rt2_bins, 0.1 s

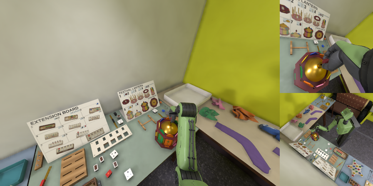R 569 -163 1014, 0 0 -100, 100 -3 0, 14, tips 16 32 124, 24 61 125, 6 61 125, -10 43 56. Base. Camera 138 9 1518, 81 8 -58, 10 -99 0

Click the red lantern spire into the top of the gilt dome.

0 128 128 128 128 128 128 254 128 128 128 128 128 128 128 128 128 128 128 128 128 128 128
